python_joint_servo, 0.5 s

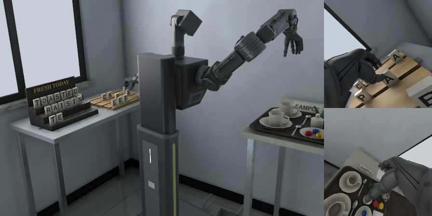R joints 33 131 -11 104 129 -69 3, 361 -439 419, 0 0 -100, 100 0 0, 81, tips 13 -10 103, 18 89 104, 3 90 105, -11 90 102, -24 88 86. L joints 32 9 67 98 -52 -54 22, 294 715 65, -7 47 -88, 13 -87 -47, 21, tips 12 -23 104, 20 -56 106, 5 -56 106, -8 -34 55, -18 -33 50. Torso joints 677. Base. Camera -1222 -1163 713, 67 67 -32, 70 -71 -3
right.servo_j([0.575, 2.286, -0.192, 1.809, 2.251, -1.202, 0.061])
right.gripper.move(0.081)
right.move_thumb(0.013, -0.010, 0.103)
right.move_index(0.018, 0.089, 0.104)
right.move_middle(0.003, 0.090, 0.105)
right.move_ring(-0.011, 0.090, 0.102)
right.move_little(-0.024, 0.088, 0.086)
left.servo_j([0.562, 0.149, 1.176, 1.716, -0.905, -0.948, 0.383])
left.gripper.move(0.021)
left.move_thumb(0.012, -0.023, 0.104)
left.move_index(0.020, -0.056, 0.106)
left.move_middle(0.005, -0.056, 0.106)
left.move_ring(-0.008, -0.034, 0.055)
left.move_little(-0.018, -0.033, 0.050)
torso.move(0.677)
base.move(0.000, 0.000, 0.000)

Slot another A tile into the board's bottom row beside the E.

left.servo_j([0.547, 0.141, 1.187, 1.707, -0.903, -0.929, 0.398])
left.gripper.move(0.020)
left.move_thumb(0.012, -0.024, 0.105)
left.move_index(0.020, -0.054, 0.106)
left.move_middle(0.005, -0.054, 0.106)
left.move_ring(-0.008, -0.034, 0.056)
